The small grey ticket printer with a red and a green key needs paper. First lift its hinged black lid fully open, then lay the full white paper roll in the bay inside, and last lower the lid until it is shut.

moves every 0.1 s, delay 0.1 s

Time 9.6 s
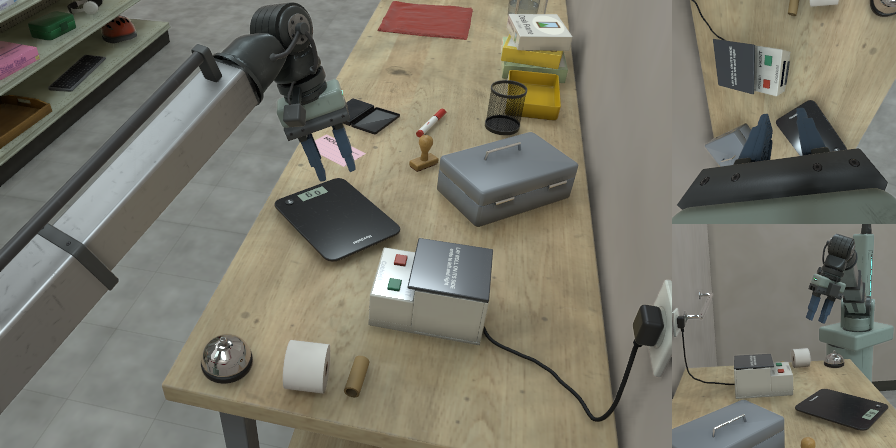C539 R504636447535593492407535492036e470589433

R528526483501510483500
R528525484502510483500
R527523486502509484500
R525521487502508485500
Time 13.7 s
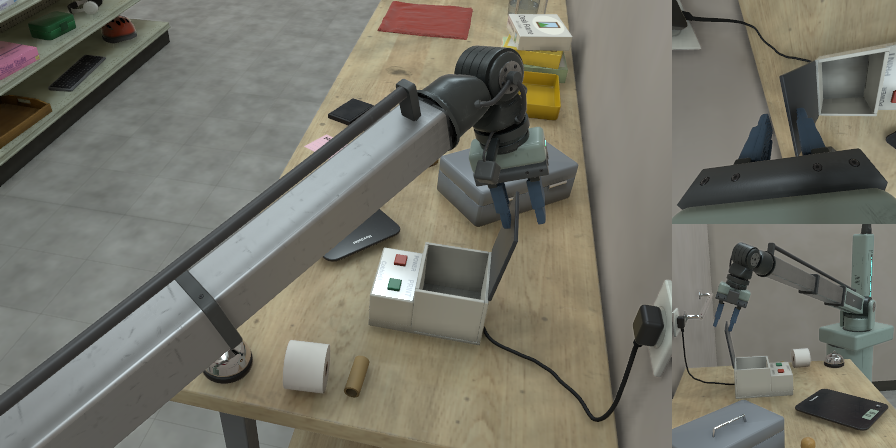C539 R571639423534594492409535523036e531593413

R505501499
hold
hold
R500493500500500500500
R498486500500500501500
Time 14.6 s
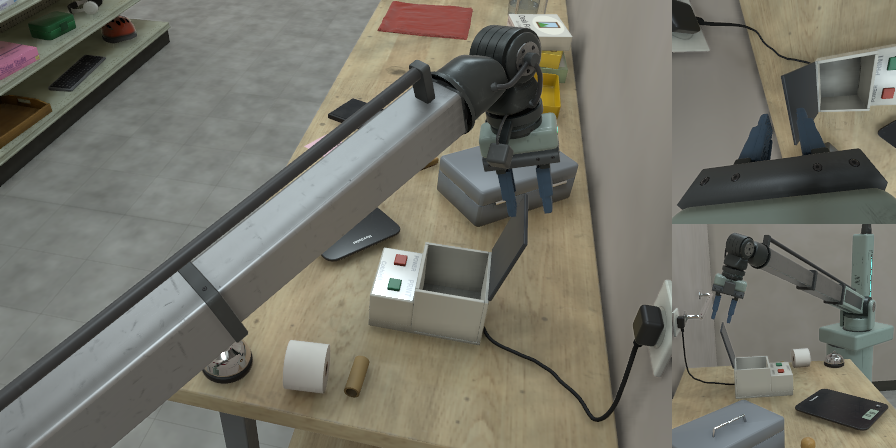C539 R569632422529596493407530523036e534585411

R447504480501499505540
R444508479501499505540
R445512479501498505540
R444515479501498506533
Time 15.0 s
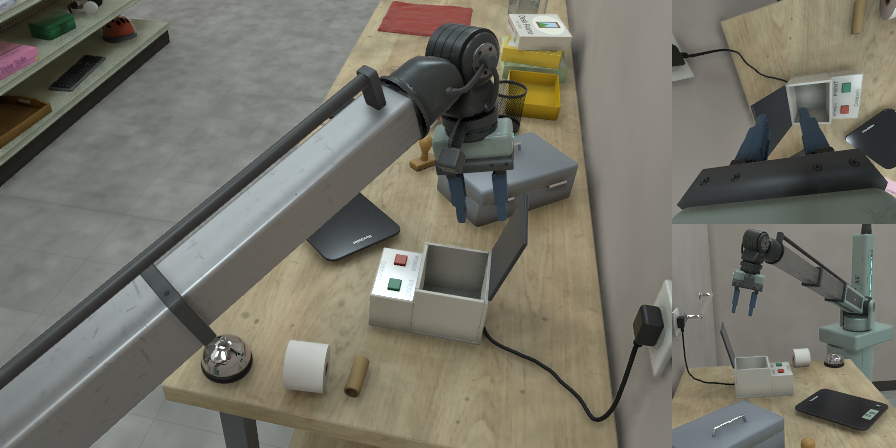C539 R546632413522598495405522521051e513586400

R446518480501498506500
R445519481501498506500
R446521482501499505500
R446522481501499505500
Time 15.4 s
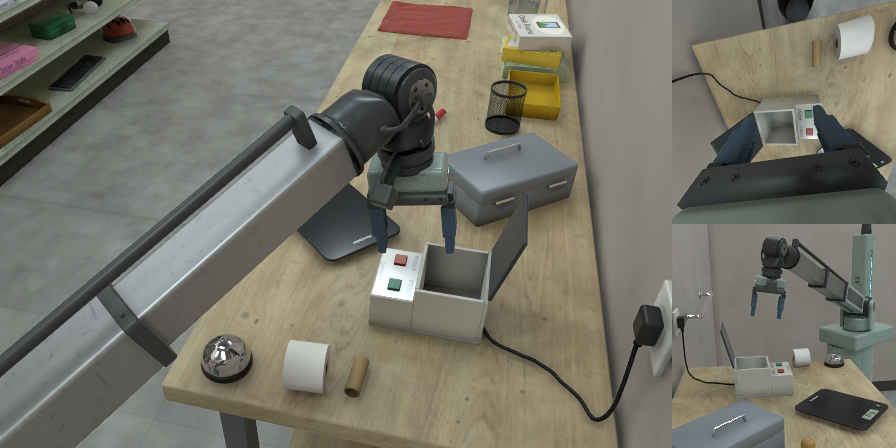C539 R527638406515599497403515519080e500591392

R448527481501498506500
R452532482501498506500
R457537485501498506500
R464538488501498505500
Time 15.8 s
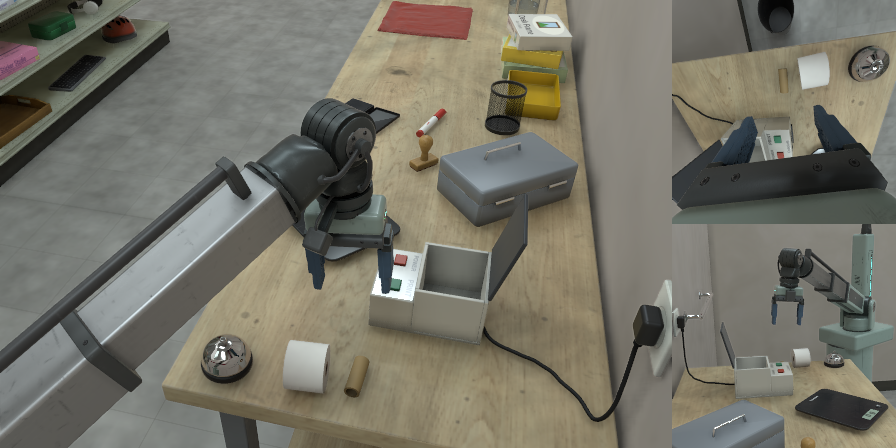C539 R506649398508600498402508517080e484601383

R473536491501499504500
R480531493501499504500
R488522496
R494514498
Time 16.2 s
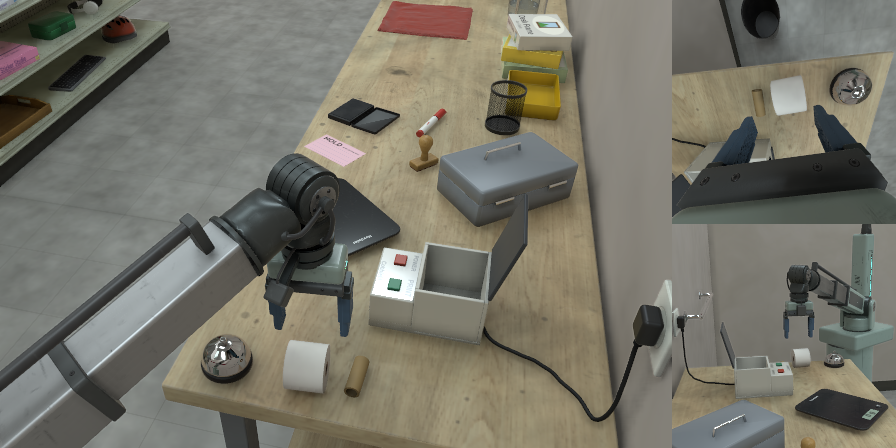C539 R493665393501600500401501515080e474616377

R497506500
hold
R500500500
hold
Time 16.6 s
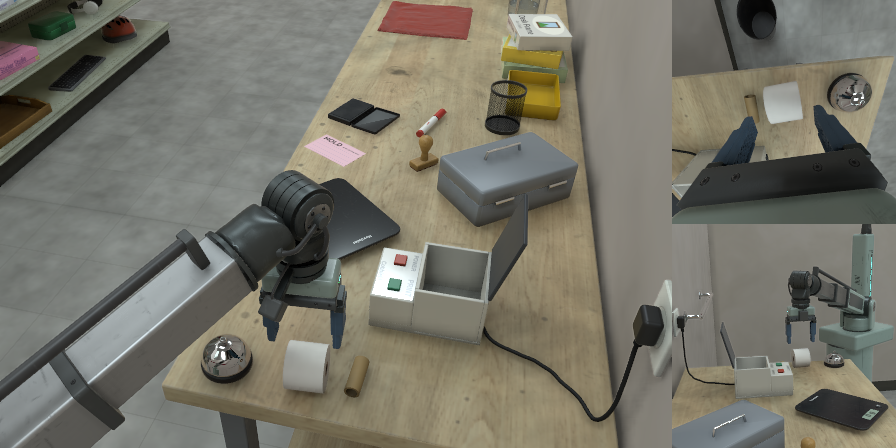C539 R492667393501600500401501515080e474617377

R500501500
R500506500
R500513500
R500523500
R500531500
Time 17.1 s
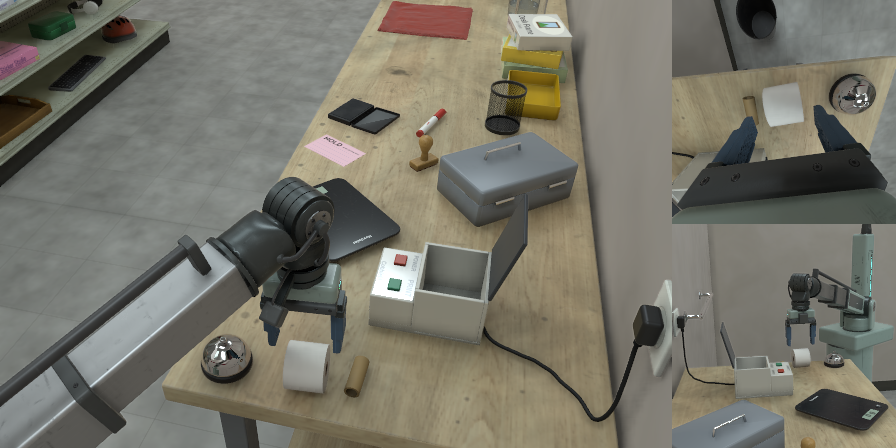C539 R492671393501600500401501515080e474619377

R500533500500499501500
R500529500500499501491
R500521500
R500513500
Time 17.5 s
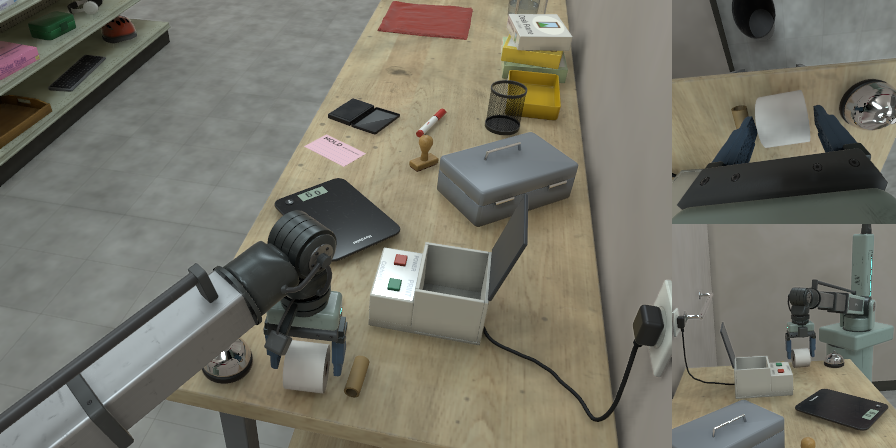C539 R492683393500600500401500514080e474630377

R500506500
hold
hold
R500500500500500500484
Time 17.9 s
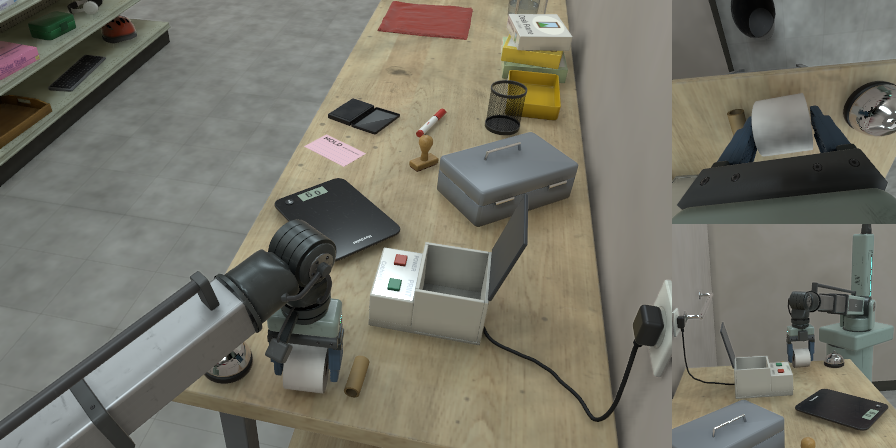C539 R492686393500600500401500514071e474633377

hold
hold
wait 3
R500494500
R500486500
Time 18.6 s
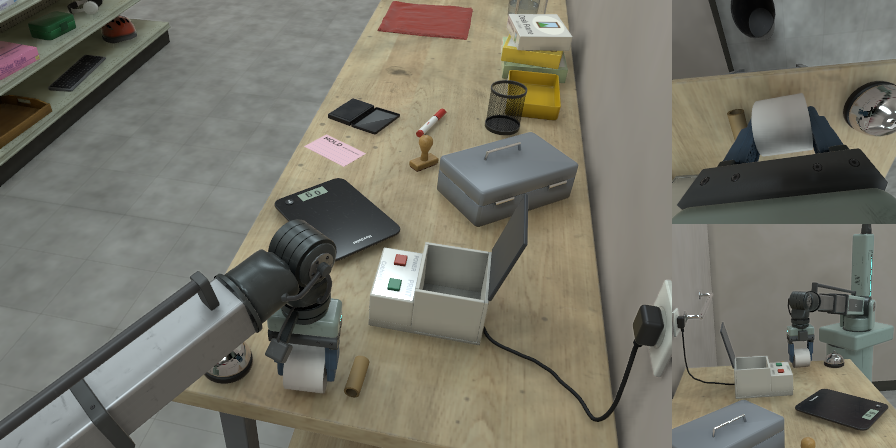C539 R492686393500600500401500514061e474633377

R500479500500501500500
R500474500500504500500
R500471501500509500500
R500467501500514500500
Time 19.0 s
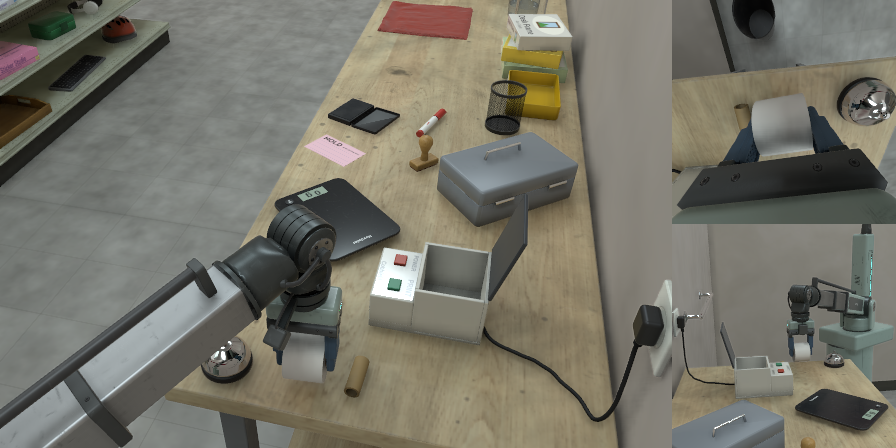C539 R492679393500600500401500516061e474627377

R501467501500517500500
R503465502500520500500
R507469504500520500500
R511473506500520500500
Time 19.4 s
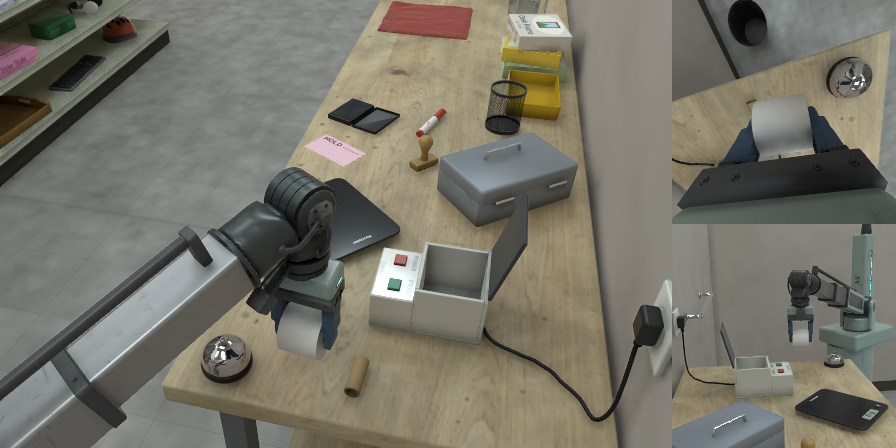C539 R492665394500600500408500538061e475615378

R515477509500520500500
R519481511500521500500
R523486513500520500500
R526491515500520500500
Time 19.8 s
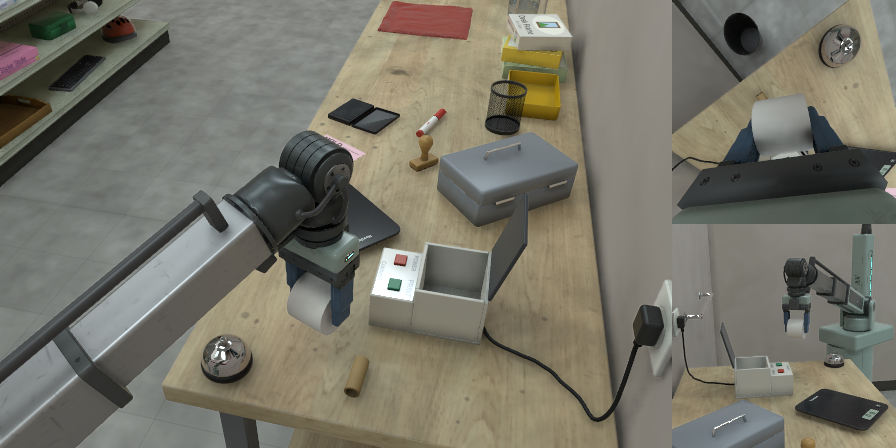C539 R498655397500600500422500563061e480606381

R530495518500520500500
R533498520500521500500
R535499520500521500500
R534499520500520499500
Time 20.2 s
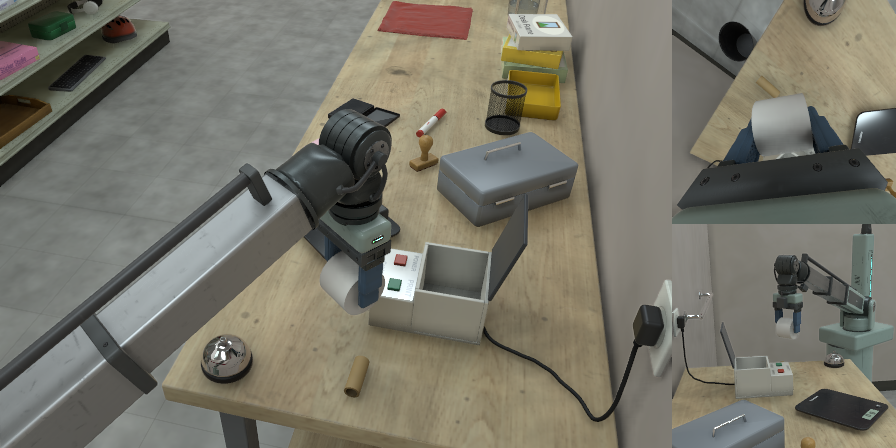C539 R511653405500600500447500585061e495603391

R534500520500520499500
R533500520500519500500
R533500520500520500500
R533499520500520500500
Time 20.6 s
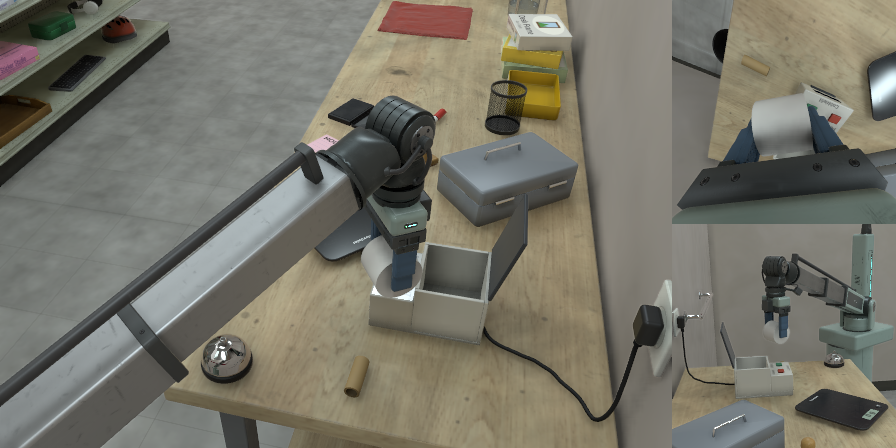C539 R523653413500600500469500595061e505603397

R534499520500520500500
R534499520501520500500
R532501519501519499500
R529502517500518499500
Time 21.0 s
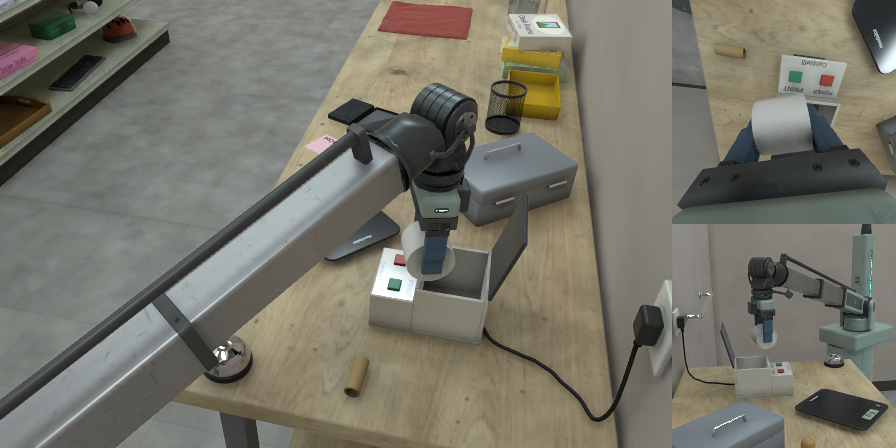C539 R539653422500600500501500600061e522602407

R525504514500515500500
R519506511500512500500
R511506507500508500500
R506504504500505500500
